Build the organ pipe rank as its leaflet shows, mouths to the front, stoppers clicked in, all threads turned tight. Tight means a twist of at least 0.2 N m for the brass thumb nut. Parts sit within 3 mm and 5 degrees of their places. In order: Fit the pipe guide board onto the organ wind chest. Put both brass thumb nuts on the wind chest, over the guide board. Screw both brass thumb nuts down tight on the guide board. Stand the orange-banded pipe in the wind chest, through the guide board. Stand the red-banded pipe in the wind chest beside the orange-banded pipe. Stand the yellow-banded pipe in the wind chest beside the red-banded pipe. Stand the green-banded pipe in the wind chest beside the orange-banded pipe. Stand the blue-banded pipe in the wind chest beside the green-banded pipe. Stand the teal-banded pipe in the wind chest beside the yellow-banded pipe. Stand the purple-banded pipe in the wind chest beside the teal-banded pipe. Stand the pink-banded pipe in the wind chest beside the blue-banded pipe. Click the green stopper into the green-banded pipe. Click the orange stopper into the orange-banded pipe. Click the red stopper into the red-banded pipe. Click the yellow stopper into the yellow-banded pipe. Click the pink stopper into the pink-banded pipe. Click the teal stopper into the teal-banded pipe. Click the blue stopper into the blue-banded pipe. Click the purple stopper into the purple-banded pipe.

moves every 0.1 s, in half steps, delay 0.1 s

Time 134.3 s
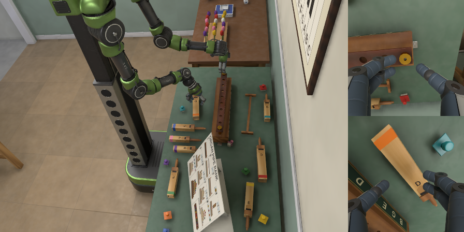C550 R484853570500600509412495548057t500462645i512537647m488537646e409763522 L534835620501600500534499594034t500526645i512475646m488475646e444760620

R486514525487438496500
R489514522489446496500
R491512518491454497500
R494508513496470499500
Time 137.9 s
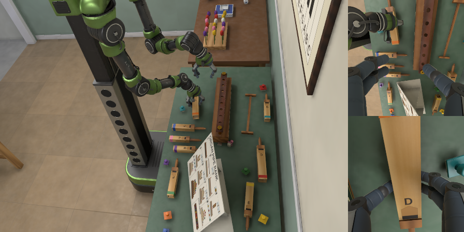C550 R482864575501600499400501504033t500476644i512526646m488526646e411763525 L501781550496600505597505475057t500538645i512463646m488463646e433761610

R511412482458466468500
R513418478454464465500
R514432475451462463500
R516442475451462463500
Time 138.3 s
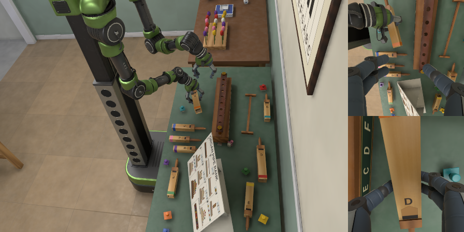C550 R484851572517597481402515486033t500476644i512526646m488526646e407763521 L500781550496600504597505475057t500538645i512463646m488463646e433761610

R515454471450462466500
R515462471452462465500
R515468469452462465500
R515472469451462463500 L498498500
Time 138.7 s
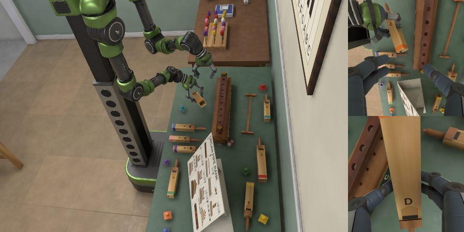C550 R488842566545580460414527456033t500476644i512526646m488526646e403763517 L501781550496600504597505475057t500538645i512463646m488463646e433761610

R517470469451464463500
R517470467451464463500
R517466467451462463500
R517462467451462463500
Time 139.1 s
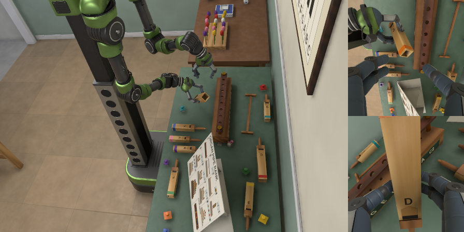C550 R492837562566558453430527434033t500476644i512526646m488526646e402764515 L501781550496600504597505475057t500538645i512463646m488463646e433761610

R517452469451462463500
R517444469454462465500
R513436471456464467500
R512434474461468470500
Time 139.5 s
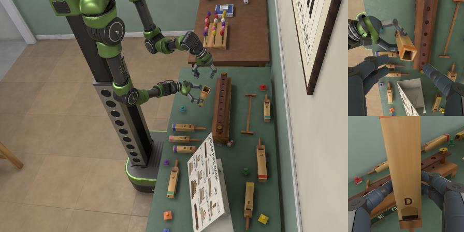C550 R495829556586530458452518414033t500476644i512526646m488526646e398763510 L501781550496600504597505475057t500538645i512463646m488463646e433761610

R509440480467474475500
R506450485474480480500
R503466491484488488500t500527489i500474490
hold
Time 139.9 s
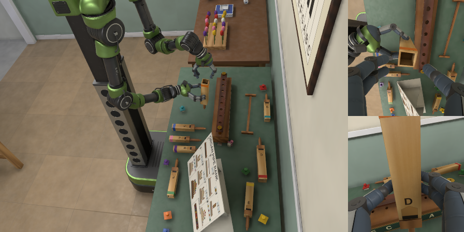C550 R498817552595507470470504405033t500476644i512526646m488526646e390762504 L500781550496600504597505475057t500538645i512463646m488463646e433761610

hold
R498498500498500498500
hold
hold
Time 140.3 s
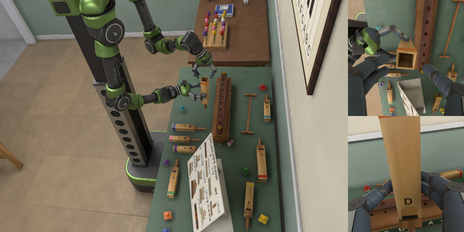C550 R498816552596505471471502404033t500476644i512526646m488526646e389762504 L501781550496600504597505475057t500538645i512463646m488463646e434761610

hold
R498498502
L498502500
L498518502
L496536503500502500500
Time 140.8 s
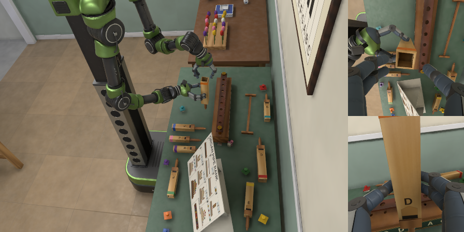C550 R498816552596505471471502404033t500476644i512526646m488526646e390762504 L501781550496600504597505475057t500538645i512463646m488463646e434761610

L495546505
L494546503498502500500
L494538503
L496530503t500496500i500504500m500504500
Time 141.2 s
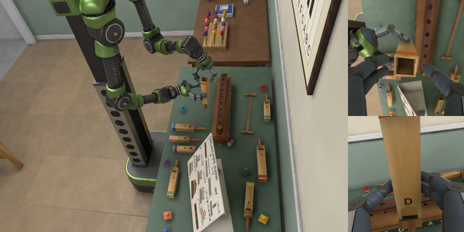C550 R498816552596505471471502404033t500476644i512526646m488526646e390762504 L500789550496600504596505474057t500538645i512463646m488463646e431762613

L496522503t500488500i500512500m500512500
L496514503t500488500
L498508500t500497500i500502500m500502500
Lt500487497i500510498m500510498
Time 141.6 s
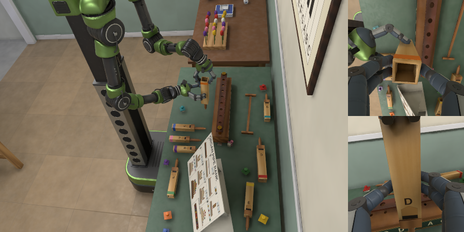C550 R498816552596505471471502404033t500476644i512526646m488526646e390762504 L500792550496600503596505474038t500528645i512473646m488473647e430762614

Lt500476491i500519495m500519495
Lt500468485i500526491m500526491
Lt500471486
Lt500471487m500525491
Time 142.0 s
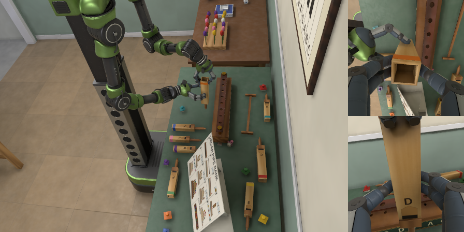C550 R498816552596505471471502404033t500476644i512526646m488526646e390762504 L500793550496600503596505474034t500524644i512474646m488474646e430762614

Lt500472488
Rt500521493i500480493m500480493
Rt500507498i500493498m500493498
Rt500499500i500501500m500501500
Rt500498500i500502500m500502500
Rt500497500i500503500m500503500
Rt500497500i500504500m500504500 Lt500473489i500525492
Rt500491501i500507500m500507500
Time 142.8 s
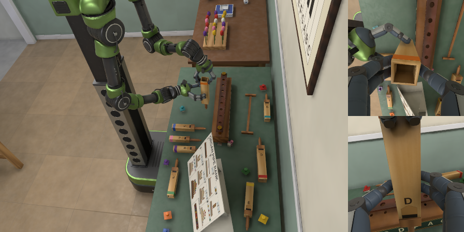C550 R498816552596505471471502404039t500473644i512529646m488529646e390762504 L500793550496600503596505474033t500524644i512474646m488474646e430762614

hold
hold
hold
hold
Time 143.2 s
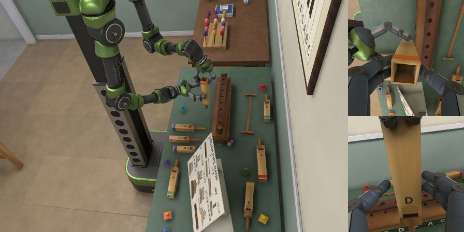C550 R498816552596505471471502404054t500464645i512535646m488535646e390762504 L500793550496600503596505474034t500524644i512474646m488474646e430762614

R492498503t500499500
R485498505 Lt500474490i500524492m500524492
R471498509
R458496513
R444496517
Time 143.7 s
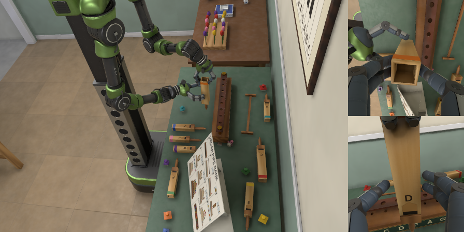C550 R496816552596505471471502404055t500463645i512536646m488535646e389762503 L500793550496600503596505474034t500525644i512474646m488474646e430762614

R438496518 L499496504
R452498514 L510486511500498500500
L524474520498494498500
L539460530498490498500
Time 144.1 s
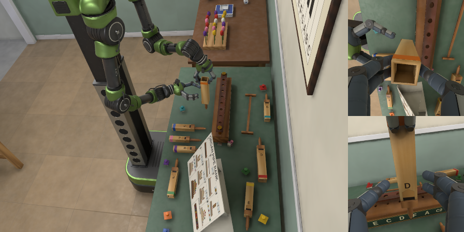C550 R486815555596505471471502404055t500463645i512536646m488536646e390761497 L501792551496600503597505474034t500525644i512474646m488474646e431762613

L545452537496488499500
L545452539498486498500
L540458534497488496500
L526472522t500475490i500523492m500523492
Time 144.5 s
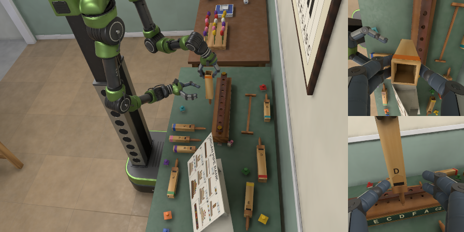C550 R486815555596505471471502404055t500463645i512536646m488536646e390761497 L508785556496600501598504480034t500525644i512474646m488474646e433762613

hold
L501494504
hold
hold
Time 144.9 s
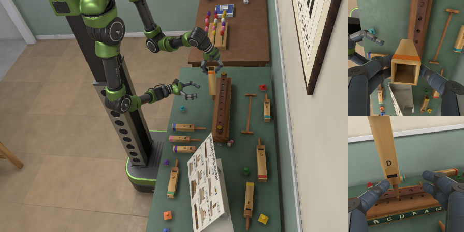C550 R486815555596505471471502404055t500463645i512536646m488536646e390761497 L511782558498600500599502483034t500525644i512474646m488474646e435761612

hold
hold
hold
R499498504
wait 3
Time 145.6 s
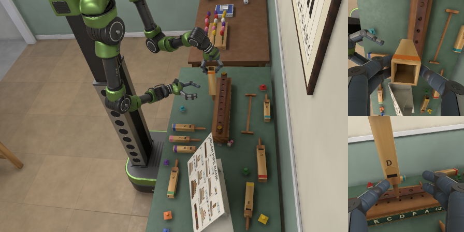C550 R486815556596505471471502404055t500463645i512536646m488536646e390761497 L511782558498600500599502483034t500525644i512474646m488474646e435761612

R498498500502500500500 L524502496
L549508492
R498500500 L563510488
L557512489
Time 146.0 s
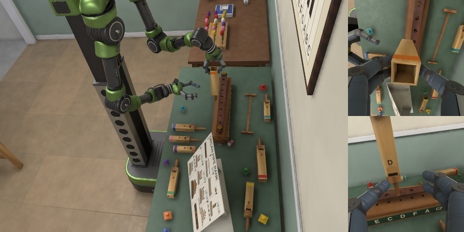C550 R486815556596505471471503404055t500463645i512536646m488536646e390761497 L517783557497600501599503483034t500525644i512474646m488474646e439760609

L539510491
L524512496
L508514501
L502516502
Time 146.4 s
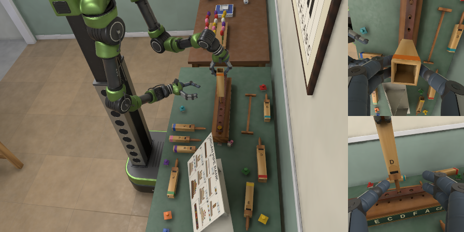C550 R486815556596505471471503404055t500463645i512536646m488536646e390761497 L523785556497600501599503483034t500525644i512474646m488474646e442759608

L498518502
L498516500
L498512500
hold
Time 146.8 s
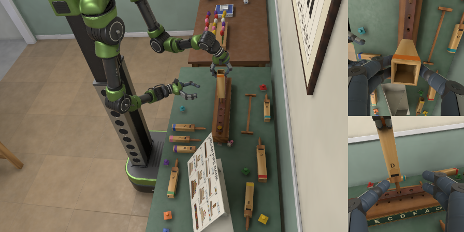C550 R486815556596505471471503404055t500463645i512536646m488536646e390761497 L523788556498600500599502483034t500525644i512474646m488474646e442759608

hold
L498498502
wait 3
L498500500i500524492m500524492
L498502500
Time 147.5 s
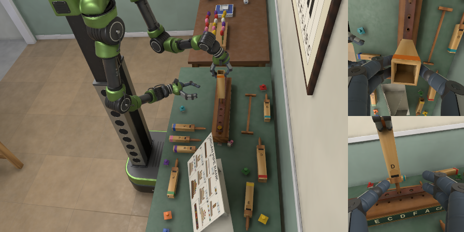C550 R486815556596505471471503404055t500463645i512536646m488536646e390761497 L523789556498600500599502483034t500525644i512474646m488474646e442760608

L498504500
L498506500
L498510500
L496514501
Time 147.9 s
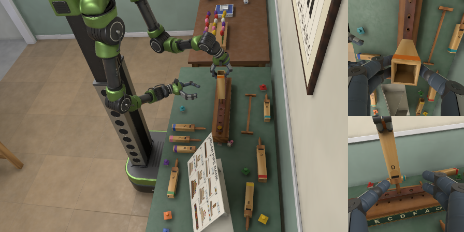C550 R486815556596505471471503404055t500463645i512536646m488536646e390761497 L523790556498600500599502483034t500525644i512474646m488474646e442760608

L496520501
L498524502
L498530502
L498532502
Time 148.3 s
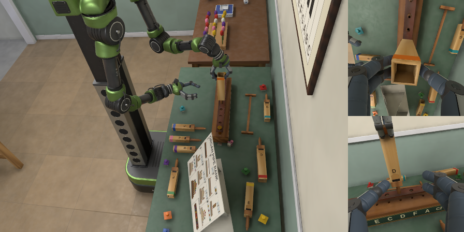C550 R486815556596505471471503404055t500463645i512536646m488536646e390761497 L523794556498600501599502483034t500525644i512474646m488474646e441760609

L498530500
L498524500
L498520500t500476491i500524491
L498516502
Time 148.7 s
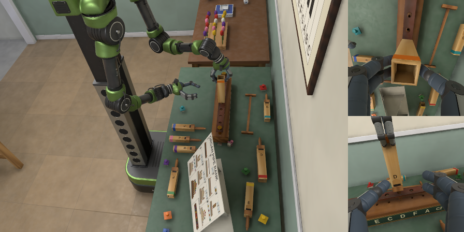C550 R486815556596505471471503404055t500463645i512536646m488536646e390761497 L523799556498600501599502483034t500525644i512474646m488474646e440760610

L498510502
hold
hold
hold
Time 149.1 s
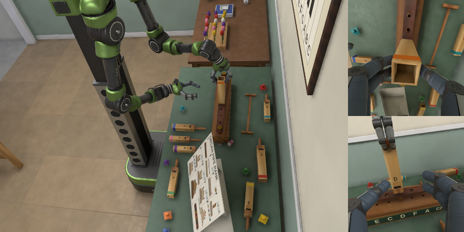C550 R486815556596505471471503404055t500463645i512536646m488536646e390761497 L523800556498600500599502483034t500525644i512474646m488474646e440760610

hold
hold
hold
hold
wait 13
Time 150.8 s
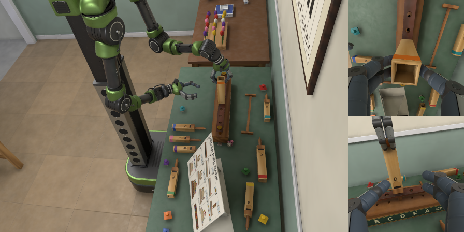C550 R486815556596505471471503404055t500463645i512536646m488536646e390761497 L523800556498600500599502483034t500525644i512474646m488474646e440760610

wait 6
R499494492513502496500t500498500i500502500m500502500 L498500500
R499490484529506493500 Lt500482494i500518494m500518494
R500486476543508489500t500498500 Lt500494499i500506499m500506499
R499484472551508488500 Lt500501500i500499500m500499500
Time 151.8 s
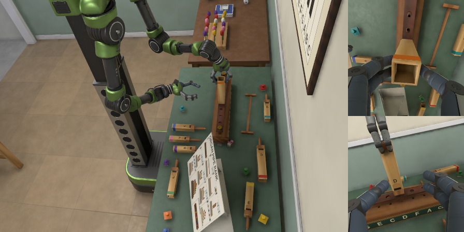C550 R486814553595506469469516406058t500462645i512537646m488537646e390761497 L523800556498600500599502483035t500526645i512474646m488474646e440760610

R500482465558508484500 Lt500502500i500498500m500498500
R502480461566508481500 Lt500502500i500497500m500497500
R503480457569508478500 Lt500503500i500496500m500496500
R503480457569508476500 Lt500508500i500493500m500493500
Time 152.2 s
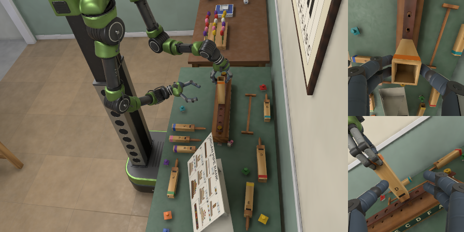C550 R487812548594508468468547418059t500461645i512537646m488537646e389761498 L523800556498600500599502483040t500528645i512471646m488471646e440760610

R503480455569508476500
R503480455569508476500 Lm500496500
R503480455569506474500 L498492500
R505482455569506474500 L498486500
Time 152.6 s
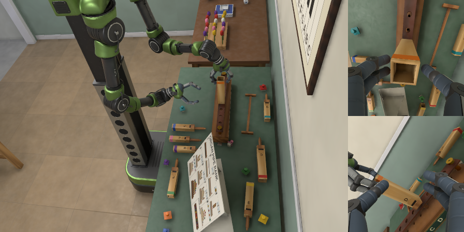C550 R488808540594509467473579445059t500461645i512537646m488537646e388761499 L523800556498600500599502483053t500535645i512465646m488466646e440760610

R504484453568506472500 L498472500
R506484452568506472500 L498462502
R506486452568504470500 L498448502t500500501
R506486452568504470500 L500438502
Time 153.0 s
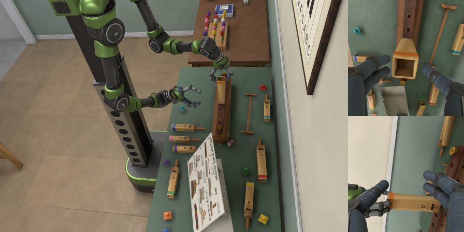C550 R489806531595507468488599487059t500461645i512537646m488537646e388761502 L523795556498600500599502483054t500536645i512465646m488465646e440760609

R506486452568504468500 L500426500
R506484452568504468500 L500418500
R508486452565504467500 L498422500
R508486452565506465500 L498434500
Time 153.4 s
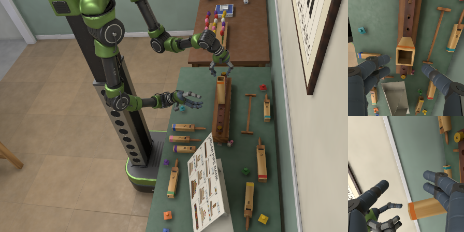C550 R490804524595503469504597522059t500461645i512537646m488537646e388762504 L524784556498600500599502483054t500536646i512465646m488465646e443759608

R506486452565506463500 L498456502
R506486452563506463500
R507486454562508461500 L498492502
R507488454562508459500
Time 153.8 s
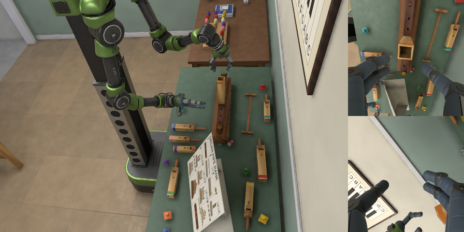C550 R492801515594495466524579556059t500461645i512537646m488537646e389762506 L524777556498600500599502483054t500536646i512465646m488465646e445758606

R507488456560510458500
R505490457560510458500
R505492459558510456500
R506492461558512456500
